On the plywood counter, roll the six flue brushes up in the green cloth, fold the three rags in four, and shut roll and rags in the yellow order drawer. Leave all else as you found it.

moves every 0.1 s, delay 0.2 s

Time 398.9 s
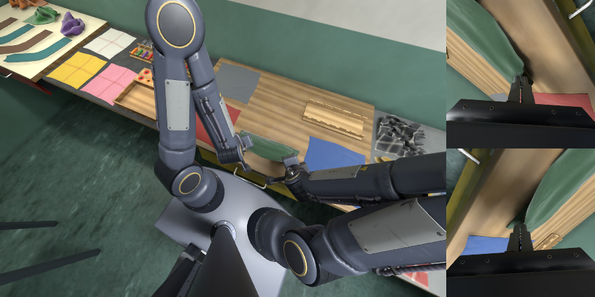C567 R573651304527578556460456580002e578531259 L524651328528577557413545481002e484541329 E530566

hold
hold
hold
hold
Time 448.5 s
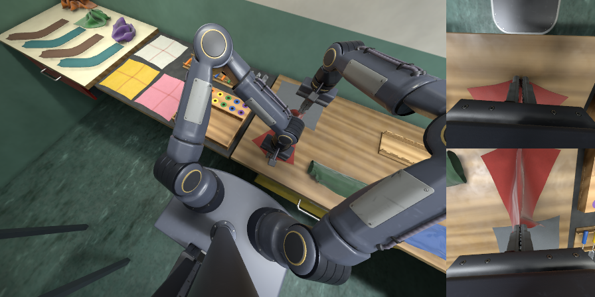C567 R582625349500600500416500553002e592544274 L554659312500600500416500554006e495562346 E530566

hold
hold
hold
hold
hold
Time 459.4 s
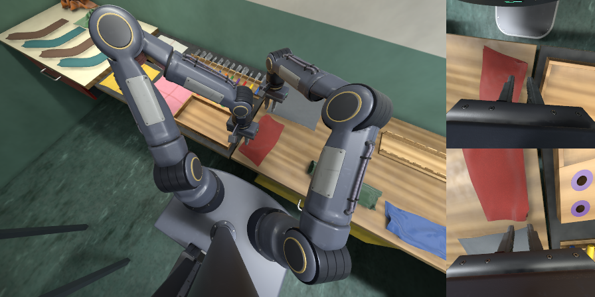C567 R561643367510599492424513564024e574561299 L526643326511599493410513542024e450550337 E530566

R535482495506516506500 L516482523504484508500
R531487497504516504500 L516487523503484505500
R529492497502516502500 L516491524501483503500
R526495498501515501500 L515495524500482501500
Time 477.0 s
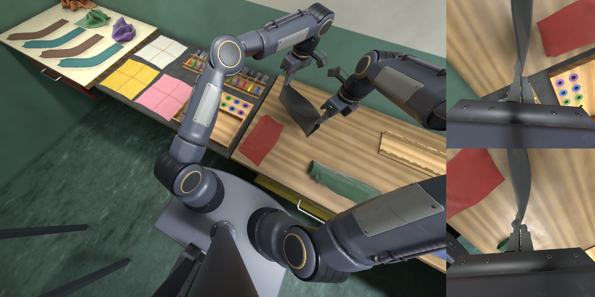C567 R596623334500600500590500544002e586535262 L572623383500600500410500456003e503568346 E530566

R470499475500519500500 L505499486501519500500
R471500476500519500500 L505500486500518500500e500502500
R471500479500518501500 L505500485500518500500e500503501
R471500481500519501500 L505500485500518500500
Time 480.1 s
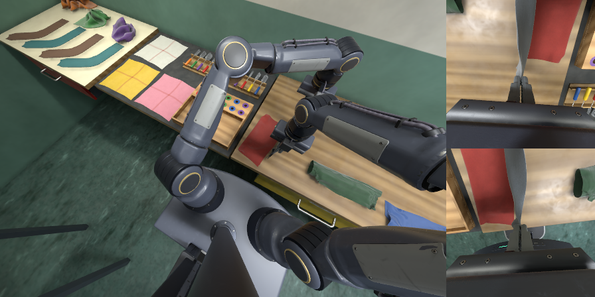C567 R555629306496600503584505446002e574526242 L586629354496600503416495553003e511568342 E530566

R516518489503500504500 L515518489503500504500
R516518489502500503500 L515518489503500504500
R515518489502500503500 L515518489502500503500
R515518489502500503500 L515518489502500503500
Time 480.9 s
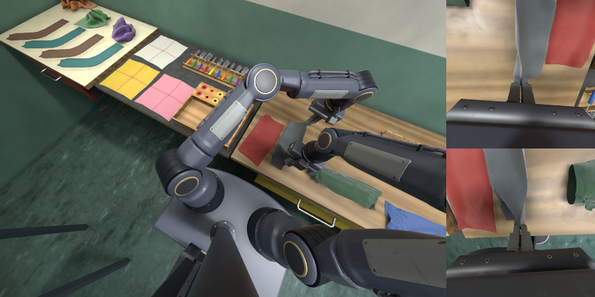C567 R568645298485598509583518447002e581528242 L598645345485598509417482553003e529579333 E530566

R514518489 L514518490
R514515490501500501500 L514516490501500501500
R512512491 L512512491
R511509492 L511509492
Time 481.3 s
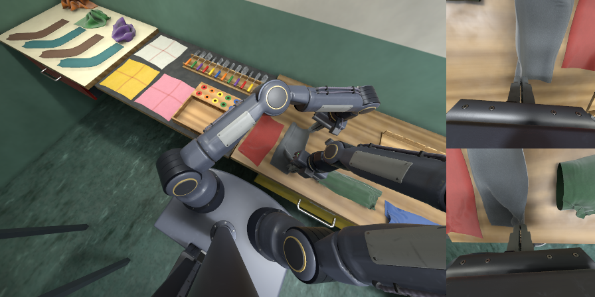C567 R575653294482598511583521448002e585529245 L605653341483598511418479553003e537586326 E530566

R508506493 L508505494
R505504495 L505503495
L502502497
R500500499
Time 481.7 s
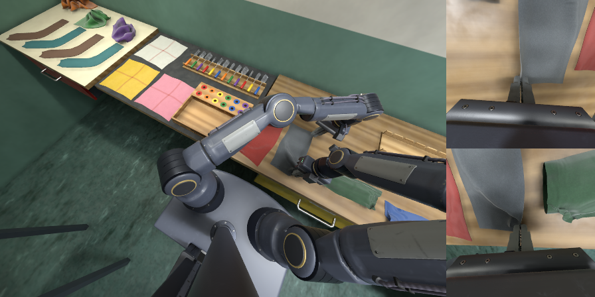C567 R579656291482598511583521448002e588531246 L609656339482598511418479553003e542591321 E530566

hold
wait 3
R499500501
L498499500
hold
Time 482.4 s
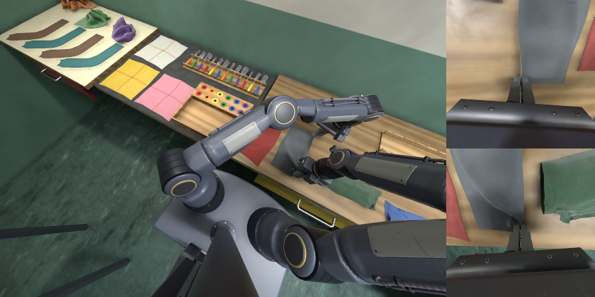C567 R579656291482598511583521448002e588531246 L609656339482598511418479553003e542591321 E530566

hold
L499499500
R499499500500500500524 L499499500500500500523
hold
hold
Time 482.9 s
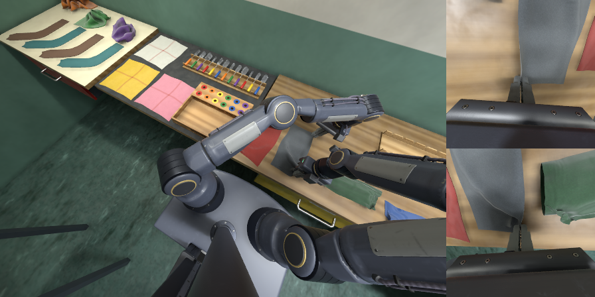C567 R579656291482598511583521448002e588531246 L609656339482598511418479553003e542591321 E530566

R498499499
hold
hold
hold
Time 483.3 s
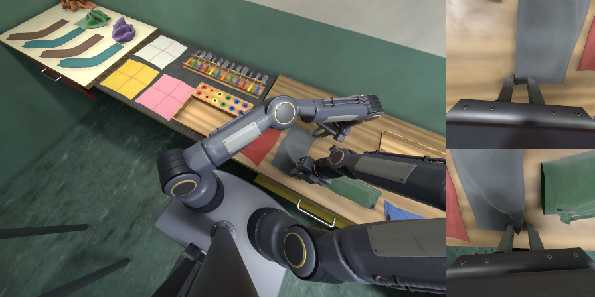C567 R579656291482598511583521448026e588531246 L609656339482598511418479553026e542591321 E530566

hold
R499499500
R500496499 L499496499
R501492499 L500492499
R503487497 L501486498
R504483496 L501482497
R507480495499497498500 L498479497499497498500
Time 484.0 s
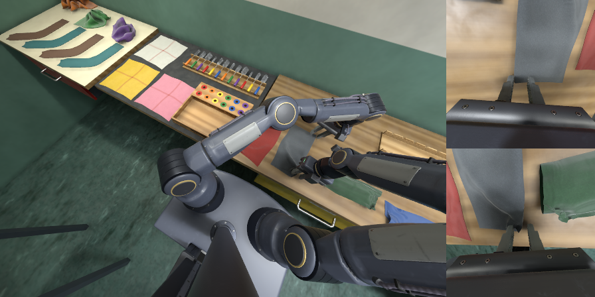C567 R580653291482598511583521448026e587530242 L610654339482598511418479553026e543591320 E530566

R509481494498493495500 L493479500498493496500e486485516
R512482492497490493500 L486479503497489493500
R516482490496487492500 L481478504497487492500
R519482489496486492500 L477477505496485492500
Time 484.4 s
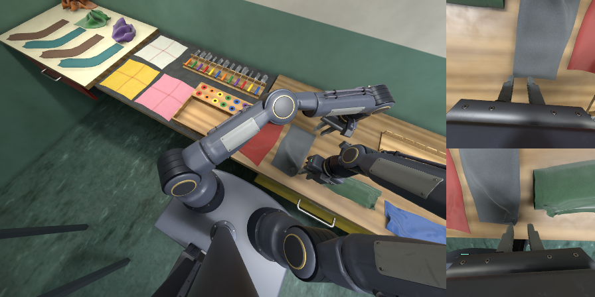C567 R584646288487599508588515454026e585528233 L608646338487599508412485546026e537584326 E530566

R520483489496485492500 L477478504496485492500
R520486489497485493500 L477482506497485493500
R519489491498484494500 L477485507498484495500
R516493492499483496500 L478489507498483497500
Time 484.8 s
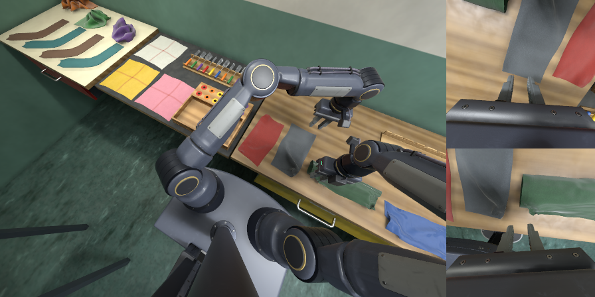C567 R593639284497600501596503474026e585528226 L599637341498600502403497526026e522573337 E530566

R513495494500483498500 L480491507499483499500
R513496494500482500500 L480493507500483500500
R513496495500482500500 L480493507500483500500
R513497495500483500500 L479494508500482500500
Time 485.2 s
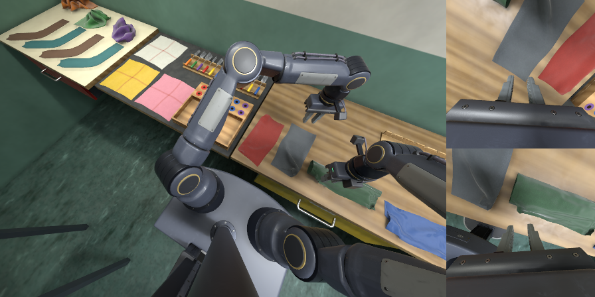C567 R600637281500600500600500499026e585528222 L590633344500600500400500501026e512567340 E530566

R514497494500483499500 L478494509500482500500
R514497494500483499500 L478495509500483500500e481493505
R514498494500482500500 L478495508500483500500
R514498494500482500500 L478495508500482500500
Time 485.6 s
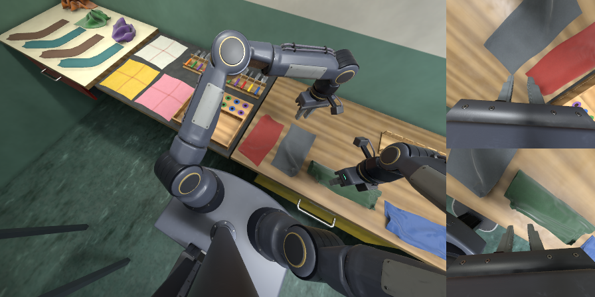C567 R606636279500600500597500524026e585529221 L582631347500600500403500476026e504562342 E530566

R515498494500483500500 L479494508500483500500
R515498494500482500500 L479495509500483501500
R514498494500482499500 L479495508500483501500
R513498495500484499500 L480495507500484500500
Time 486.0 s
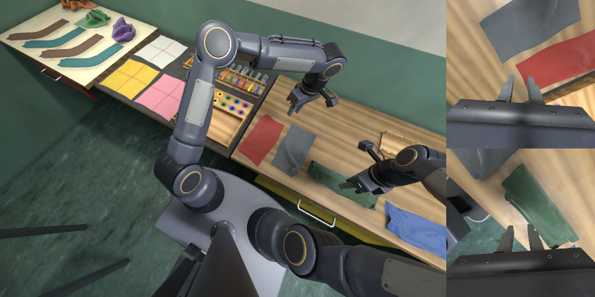C567 R613635277499600500588500548026e585529221 L573629351500600500412500452026e496558343 E530566

R512498495500486500500 L481496507500485500500
R510498496500488500500 L484497506500487500500
R509499496500490500500 L488497505500490500500
R506499497500492499500 L490497503500493500500
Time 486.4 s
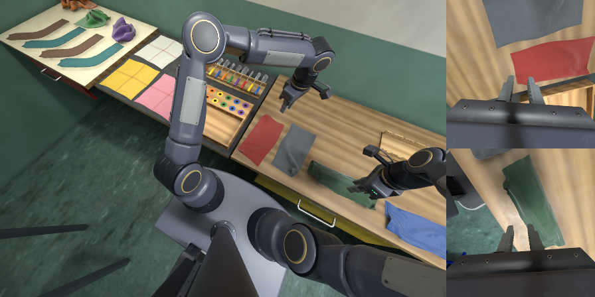C567 R618634275500600500576500566026e585529221 L566627354500600500425500434026e489554342 E530566

R504499498500494499500 L492498502500494500500
R502498499
R501499499500499500500 L498499500
hold
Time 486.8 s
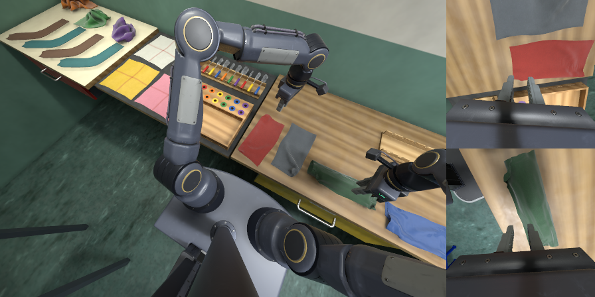C567 R620634275500600500569500572026e586529222 L563627355500600500431500428026e487553341 E530566

hold
E499500
E488500
E465500
E434500
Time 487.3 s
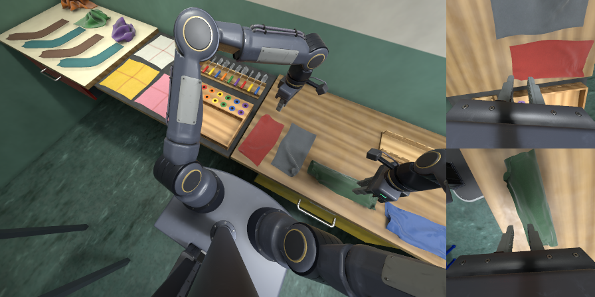C567 R620634275500600500569500573026e586529222 L562627356500600500431500427026e486553341 E529566

E402500
E374500
R499499499 E353500
E341500
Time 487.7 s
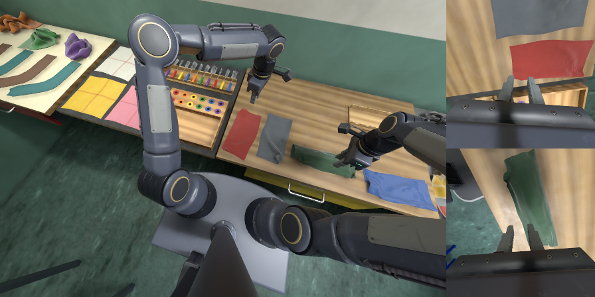C567 R600634313500600500540500592026e585529251 L518627368500600500460500408026e452553329 E509566

E337500
E344500
E361499
E385499
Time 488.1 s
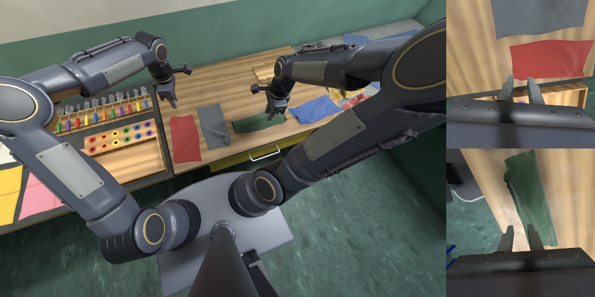C567 R531634356500600500474500597026e559529298 L433627348500600500526500403026e405553276 E471566

E416500
L500499499 E450500
hold
hold
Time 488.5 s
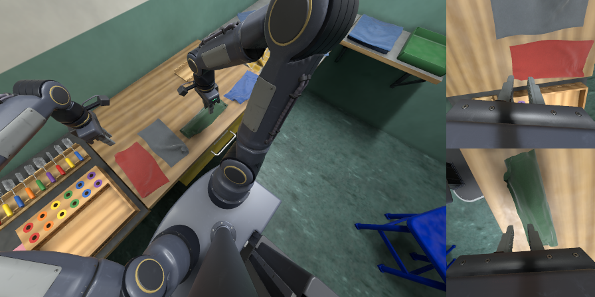C567 R481634356500600500437500578026e529529315 L393627309500600500563500422026e398553232 E447566

hold
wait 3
B499500500
B492500499
B480499498
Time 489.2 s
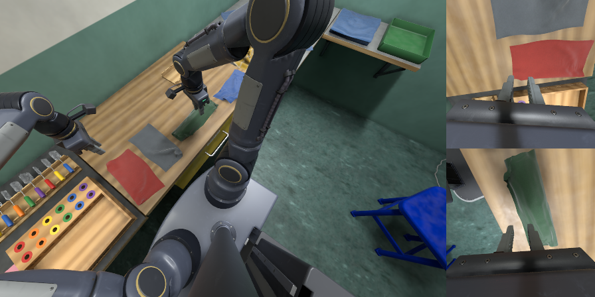C567 R477634356500600500435500576026e526529316 L391627306500600500565500424026e398553229 E445566

B465498497
B452497497
B443497496
B439497496
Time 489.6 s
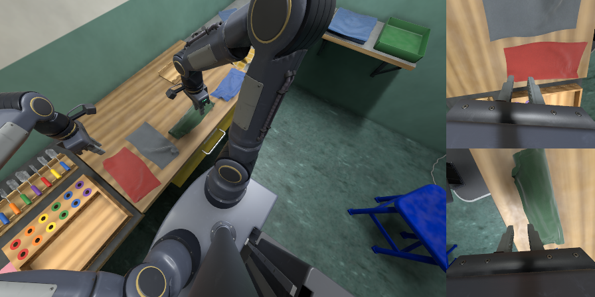C567 R478634355500600500435500576026e530529314 L392627305500600500565500424026e401552227 E445566

B440497495
B443497496
B451497496
B461498497
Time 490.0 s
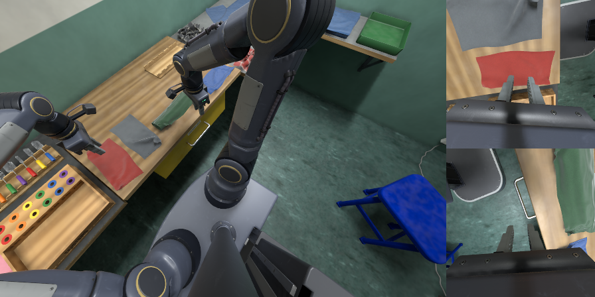C567 R477634356500600500435500576026e528529315 L391627306500600500565500424026e400553228 E445566

B475499498
hold
hold
hold
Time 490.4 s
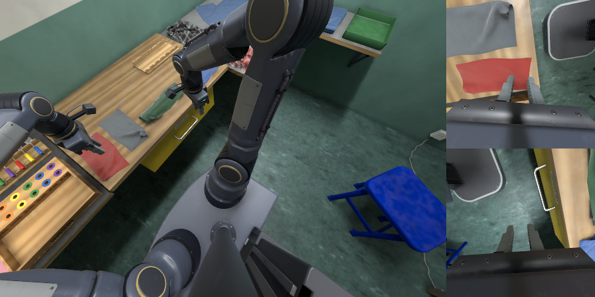C567 R476634356500600500435499576026e525529317 L391626306499600500565500424026e397553230 E445566

hold
hold
hold
R500494499e499494500 L500494499e500495500
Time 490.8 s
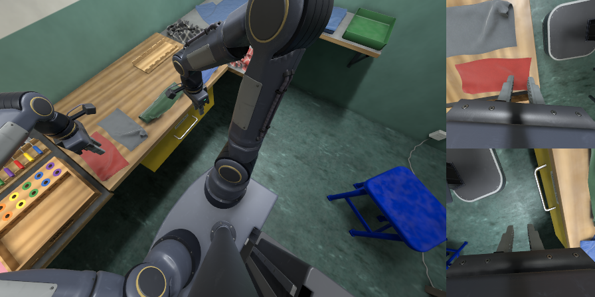C567 R477634356500600500435500576026e526529316 L391627306500600500565500424026e398553229 E445566

R500485499e499486501 L500486499e500487501
R500477499e500479500 L500477499e500479500
R501473499e502477499 L501473499e501477500
R501473499e502478499 L501472499e501477500
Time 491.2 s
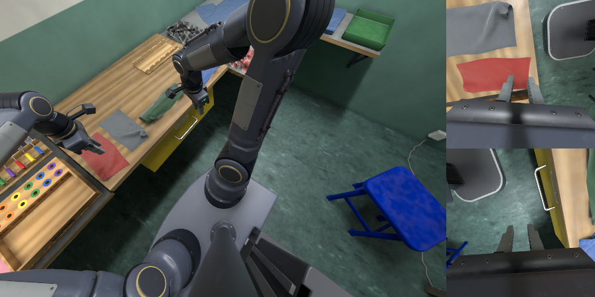C567 R477634355500600500435500576026e527528316 L391626306500600500565500424026e398551229 E445566

R501476499e500479500 L501476499e500479500
R500479499e498479501 L500479499e499479501
R500485499e495479503 L500485499e498481501
R501492499e494486503 Le498489501
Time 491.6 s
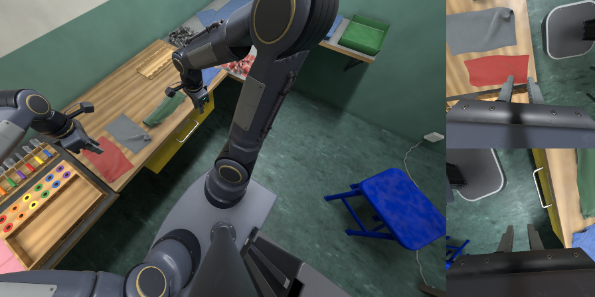C567 R477632356500600500435500576026e527528315 L391625306500600500565500424026e398551229 E445566

hold
hold
R500499499
hold
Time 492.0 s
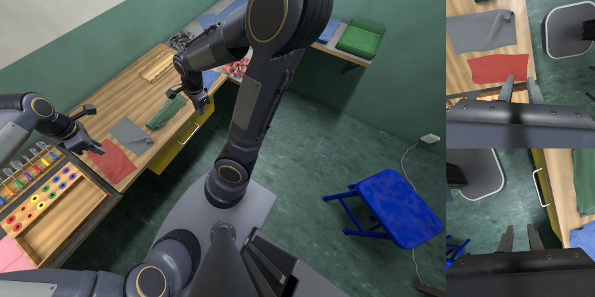C567 R477635355500600500434500576026e526529316 L391627306500600500565500424026e398553229 E445566

R500500499500500500503
R500504499501499501500
R499509499502499503500
R498516499504498505500
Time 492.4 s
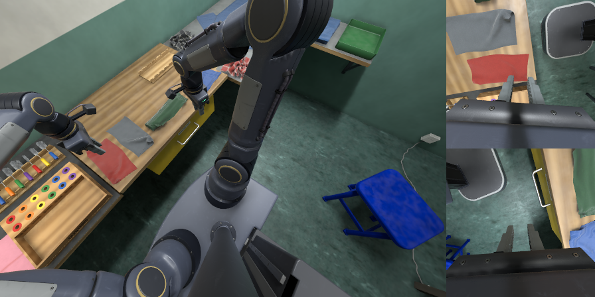C567 R477635356500600501434499575029e526529316 L391627306500600500565500424026e398553229 E445566

R497522499505497506500
R495530500506496507500
R493536500507495509500
R493538500508494510500
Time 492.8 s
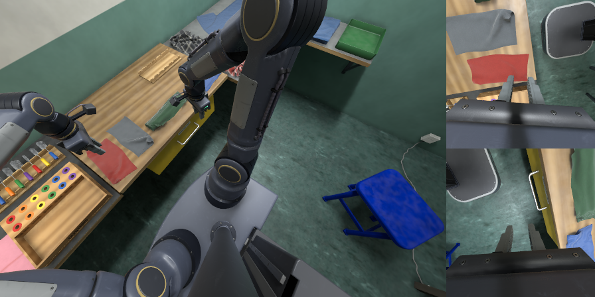C567 R475645356491599507432489572029e522529318 L391627306500600500565500424026e398553229 E445566

R493538499509494510500
R492537500509495510500
R491536501508495510500
R490537503508495510500
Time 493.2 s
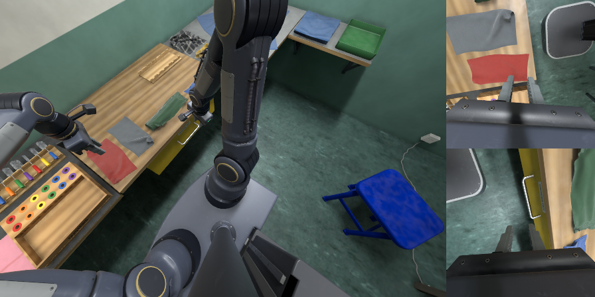C567 R472661356477596517429471564029e510533327 L391627306500600500565500424026e398553229 E445566

R487539504509496510500 L501499499
R484539505509496510500e458545543
R482539506510496510500e461553542
R483537507509497510500e466555537
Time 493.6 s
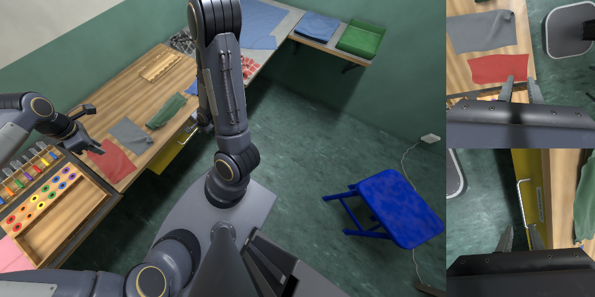C567 R466678357462589525430455555029e494547345 L391627306500600500565500424026e398553229 E445566

R483535507509497509500e470556530
R486528505507497508500
R489523503506498506500
R492515502504499504500
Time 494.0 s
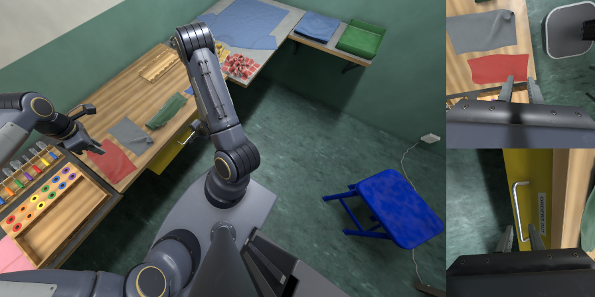C567 R460692360450580533434440546029e483569357 L391627306500600500565500424026e398553229 E445566

R495509502503499502500
R498504501
hold
hold
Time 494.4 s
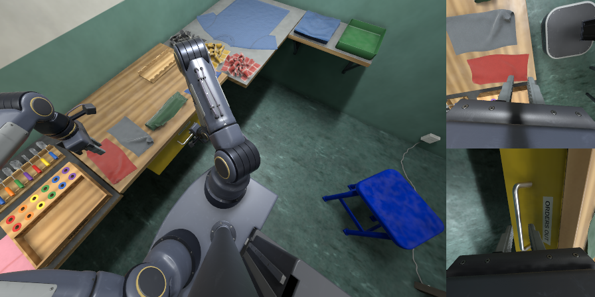C567 R457697361447577536436436542029e479577360 L391627306500600500565500424026e398553229 E445566

R498503500
R495507502
R493511504
R491513506
R491513505
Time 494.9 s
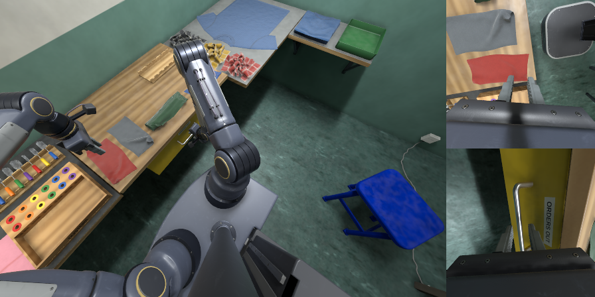C567 R456699362447577536436436542029e478580360 L391627306500600500565500424026e398553229 E445566

R492512505
R495509503
R497506502
R499502500
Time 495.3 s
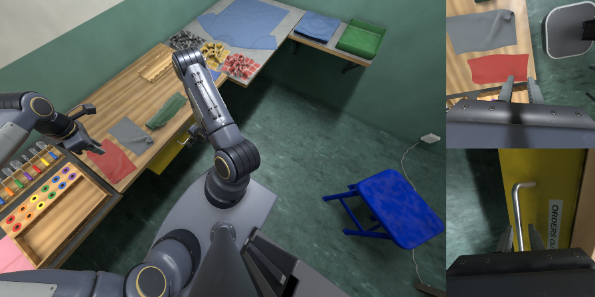C567 R452705364447577536436436542029e475585361 L391627306500600500565500424026e398553229 E445566

hold
hold
R500499500500500501471
hold
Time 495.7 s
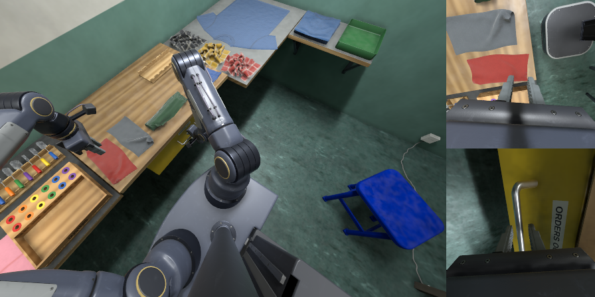C567 R452706365447577536436436543029e475585361 L391627306500600500565500424026e398553229 E445566

hold
hold
hold
hold
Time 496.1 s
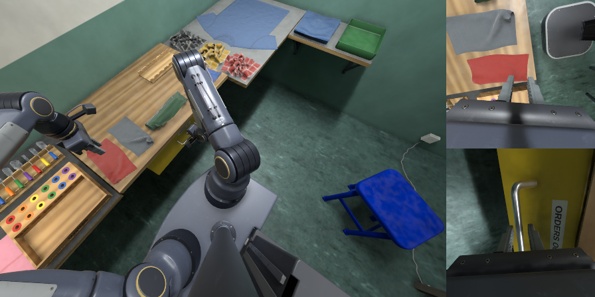C567 R452706365446576535437436543013e476586361 L391627306500600500565500424026e398553229 E445566

hold
R500499499500501500500
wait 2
R501499498
R503499497
R505499496
R507499495499501499500
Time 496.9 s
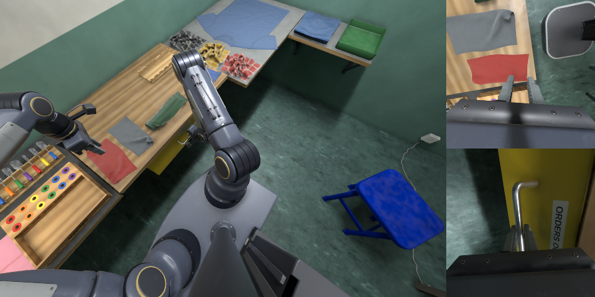C567 R452706365446577535436436542012e475586361 L391627306500600500565500424026e398553229 E445566

R510499493
R513499490
R516499488498501498500
R520499485497501497500
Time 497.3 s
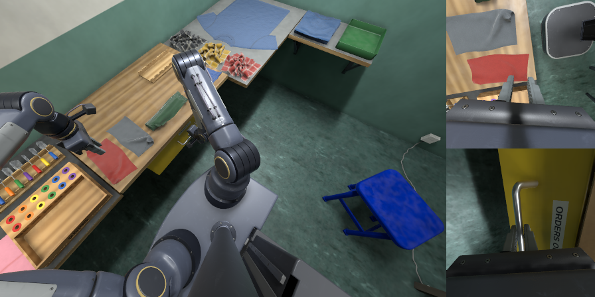C567 R453706364446576536436435542012e476586361 L392627305500600500565500424026e399552228 E445566

R523499483497501497500
R522499484497501497500
R518499487497501498500
R516499488497501498500
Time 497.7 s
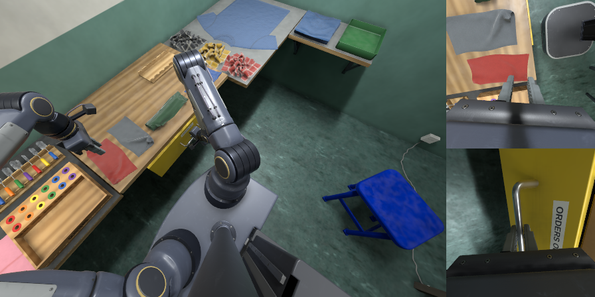C567 R459706360448578535434438543012e477587362 L392627305500600500565500424026e398552228 E445566

R519499486497501497500
R520499485496501496500
R521499484496501496500
R522499484496501496500e508500504
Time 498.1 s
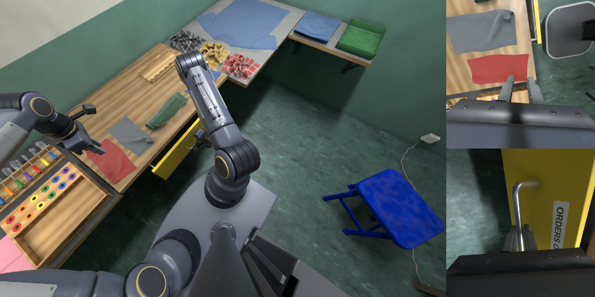C567 R466707356452581533432442544012e477587362 L391627306500600500565500424026e398553228 E445566

R522500483496501496500
R521500483495501496500
R520500484495501496500
R518500485495501496500
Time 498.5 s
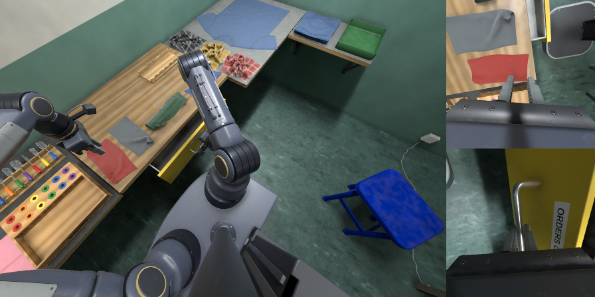C567 R474707350457585530429448546012e479588364 L391627306500600500565500424026e398553229 E445566

R518500486496501496500
R516500486496501497500
R515500487496501497500
R513500488496501498500
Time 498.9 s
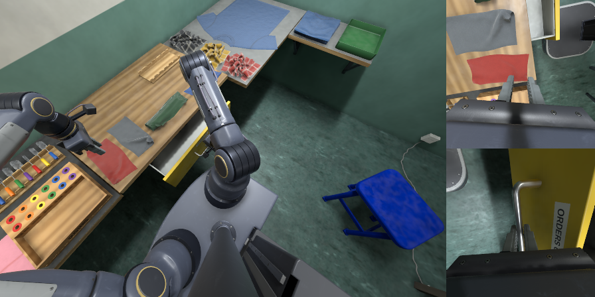C567 R482707345462589527426454548012e480590365 L391627306500600500565500424026e398553229 E445566

R511500489497501498500
R510500491497501498500
R506500493
hold
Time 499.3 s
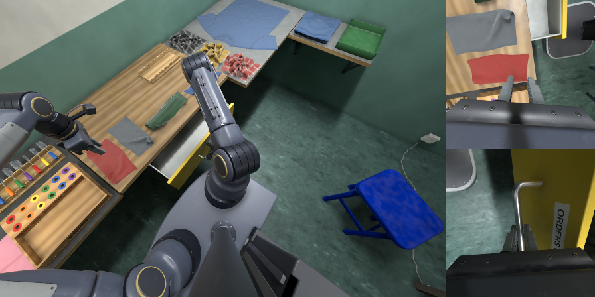C567 R487707342465590525424457549012e481591365 L391627306500600500565500424026e398553229 E445566

hold
hold
R503500495498501500500
R506500493
R509500491497501499500
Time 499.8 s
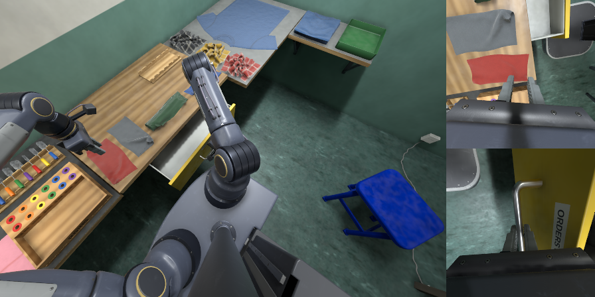C567 R488707341466591524424458550012e481591366 L391627306500600500565500424026e398553229 E445566

R510500490
R510500490497501499500
R511500489497501498500
R510500490
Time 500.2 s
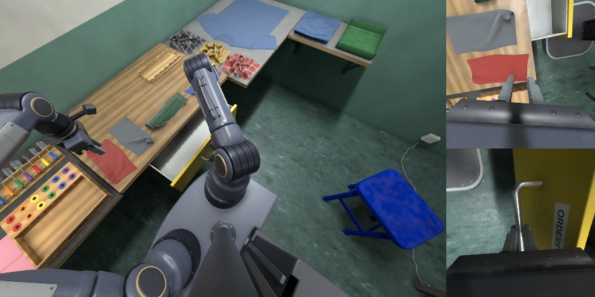C567 R492707339467592523423460550012e483594367 L391627306500600500565500424026e398553229 E445566

R510500490497501499500
R510500490497501499500
R510500490497501499500
R511500489497501498500e508504503
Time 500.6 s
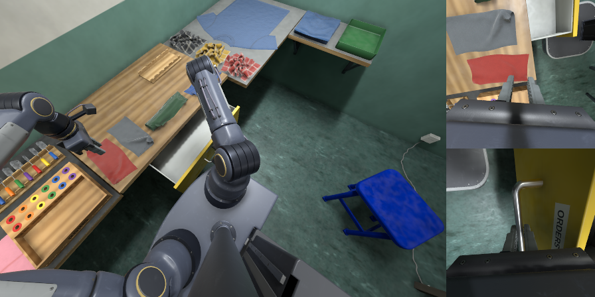C567 R496707336469593522422462551012e484596368 L391627306500600500565500424026e398553229 E445566

R510500489
R509500490497501499500
R508500491
R506500492
